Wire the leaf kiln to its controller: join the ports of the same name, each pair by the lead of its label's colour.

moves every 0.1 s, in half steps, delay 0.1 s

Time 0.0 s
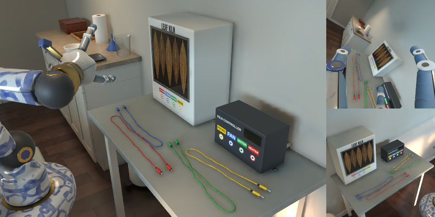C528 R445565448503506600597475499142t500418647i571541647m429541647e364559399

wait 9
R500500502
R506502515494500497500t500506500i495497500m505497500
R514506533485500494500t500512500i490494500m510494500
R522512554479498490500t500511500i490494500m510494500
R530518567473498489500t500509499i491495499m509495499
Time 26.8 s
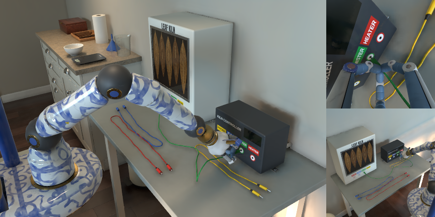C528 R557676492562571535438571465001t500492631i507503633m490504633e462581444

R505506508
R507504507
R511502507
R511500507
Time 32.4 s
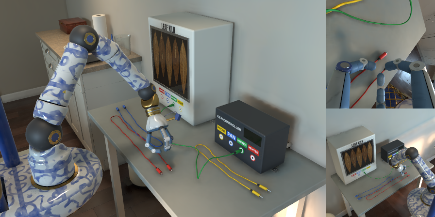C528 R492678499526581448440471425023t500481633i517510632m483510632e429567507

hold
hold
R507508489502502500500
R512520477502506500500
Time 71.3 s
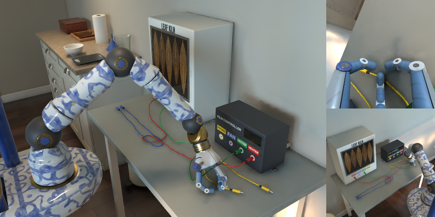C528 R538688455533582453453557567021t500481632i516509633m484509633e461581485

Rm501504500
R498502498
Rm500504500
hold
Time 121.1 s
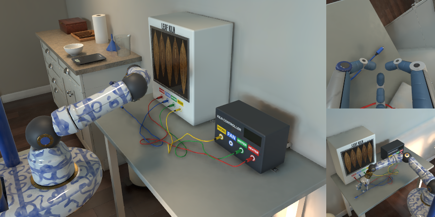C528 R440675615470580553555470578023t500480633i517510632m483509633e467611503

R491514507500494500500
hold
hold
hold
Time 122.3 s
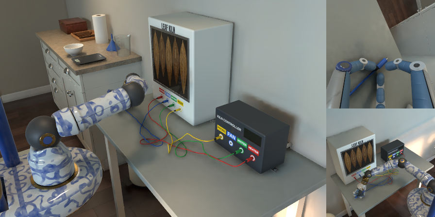C528 R434688623467579551551469580023t500480633i517510632m483509633e463622512

hold
hold
hold
Rt500505500i496498500m504497500
hold
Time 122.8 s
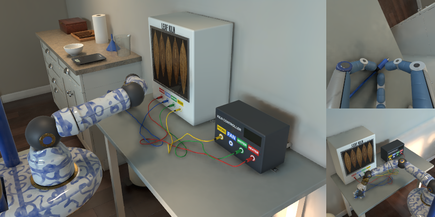C528 R434688623467579551551470580022t500481633i517510632m484510632e463622512

R500506502t500505500i496498500
Rt500504500i496497500m503496500
Rt500504500i496497500m503497500
Rt500504500i496497500m503497500
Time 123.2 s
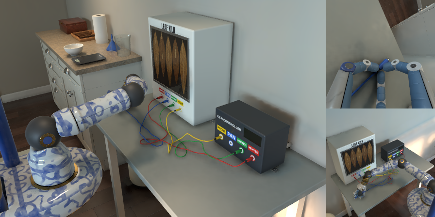C528 R434689623467579551551470580010t500488632i512507632m490508632e463623513

Rt500504500i496498500m503497500
Rt500502498i496498497m504496497
R498498500t500502497
R500486500
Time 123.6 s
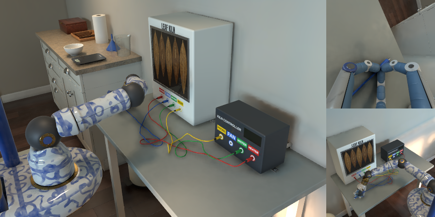C528 R434689624467579551551469580005t500490633i509505631m491507633e463623512

R502470496t500503497i498499500m504496496
R505462491m505496495
R507466489t500504497i498499500
R507474489t500505497i496498497m506495495
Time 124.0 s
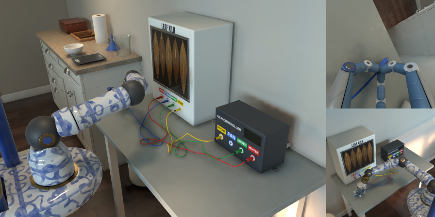C528 R435682622467579551551469580003t500490632i506504630m492506632e464620511

R505484493t500506497i496497497m507495495
R504492498i495497497m508494494
Rt500507496i495497497
Ri494496496m509493492
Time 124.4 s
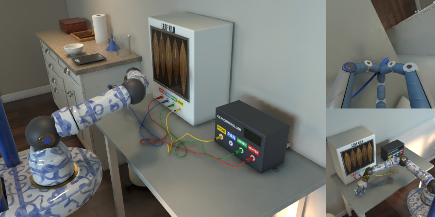C528 R436680621467579551551469580002t500490632i505503629m492506632e465618509

Rt500508495m510493492
R503490494500502500500
R512472483500504500500
R528458463500510500500t500507495m509493492
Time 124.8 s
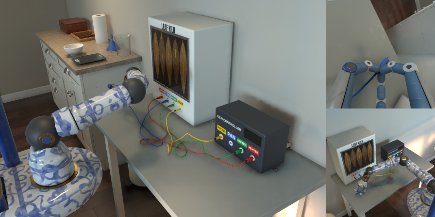C528 R436678620467579552552469580001t500491632i505503629m492507633e465617509

R548456440500518502500i494497497m509493493e525446431
R562462425502522502500i495497497e527442413
R569476414502526502500i494496496
R571488410500532502500t500508494i493496495m511492491
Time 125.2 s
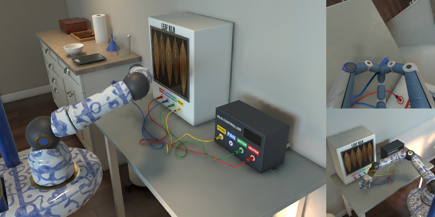C528 R448670606475578557563468571001t500491632i505503630m492507633e470606495

R571496410500534502500t500509494i492495494m512491490
R573500412500536500500t500510493i491495493m512491489
R573500412500538500500t500508494i493496495m511492491e478434426
R573500412500538500500t500509494i492495494m512491490e467428437
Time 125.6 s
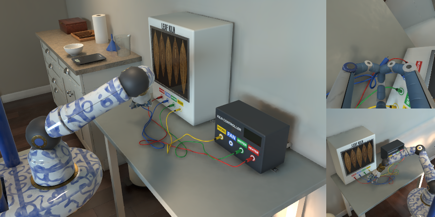C528 R464669586491578562580468551001t500491632i505503630m492507633e471594474

R573500412502540500500t500510493i491495493m512491489
R571500412502542500500
R571500410500542500500
R573500410500544500500
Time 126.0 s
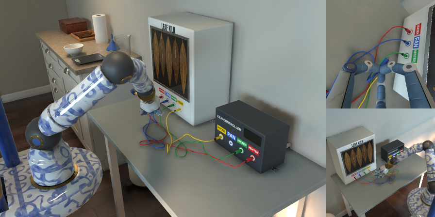C528 R480669567510576564592468524001t500491633i505503630m492507633e462578462

R573502410500544500500
R571500412500542498500
R573500412500542498500e447460532
R573500412500542498500e462476522
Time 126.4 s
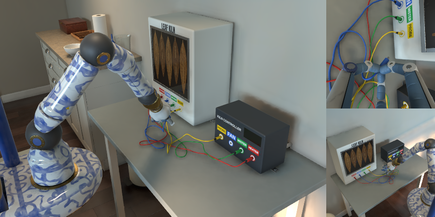C528 R497669547530575558594468493001t500491633i505503630m492507633e448564464

R571502412500540498500e476484519
R571502412500540498500e486490516
R573502410500538498500
R573504412498534498500
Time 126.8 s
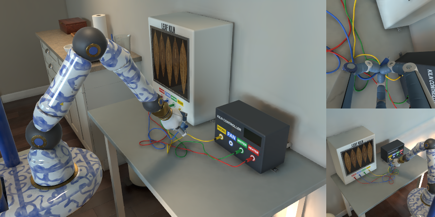C528 R513669527547574548587468464001t500491633i505503630m492507633e443561467

R575506413498532498500
R578508423500530498500
R582514437500526498500
R582520457498520498500
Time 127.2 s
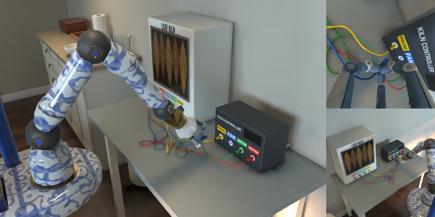C528 R531671508558573536576467444001t500491633i505503630m492507633e446563466

R572524482498514498500
R557522502
R540516512
R523510512500502500500
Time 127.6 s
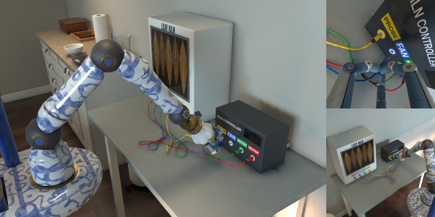C528 R545675505561573530571467438001t500491633i505503630m492507633e455570467

R509504507t500507495i495497496m509493492
hold
R500500500
hold
R504500504
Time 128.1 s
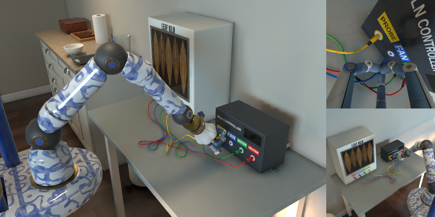C528 R547676506561573530571467437001t500491633i505503630m492506633e457572468

R509502507500498498500
R511504507500496498500
R511504505
R510504501
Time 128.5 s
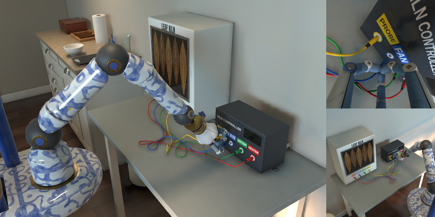C528 R549676507561573531571466439001t500491633i505503630m492506633e458574468

R510506501
R510506501
R508500503
R507498505t500508495i494496496m510493492
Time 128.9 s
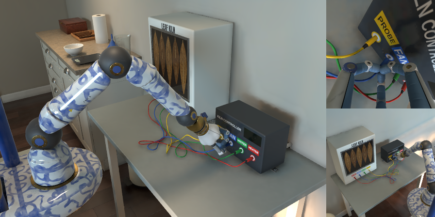C528 R551678507561573531571466439001t500491633i505503630m492506633e460576468

Rt500509494i493496495m511492491
Ri492495494m512491490
Rt500510493i491495494m513491489
hold
R509498505t500512492i490494492m514490487
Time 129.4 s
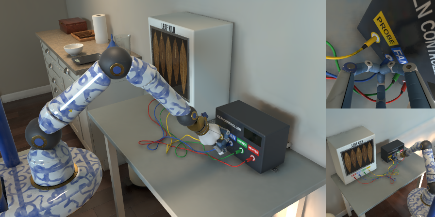C528 R551678508561573531571466439001t500491633i505503630m492506633e460576468

R517498508i489493492m515490487
R521498512i489493491
R526498515
R521500512
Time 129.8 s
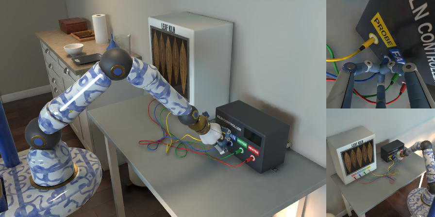C528 R553677508561573531572466439001t500491633i505503630m491506633e461577467

hold
R515498508
R509498505
R502498502
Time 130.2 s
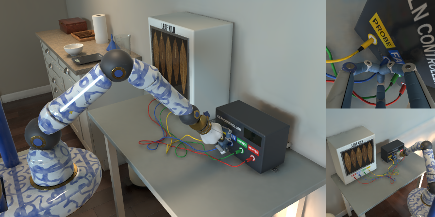C528 R553677508561573531572466439001t500490632i504502629m491505633e461577466

R498498500
R496498498
hold
Rt500509494i493495495m512492490
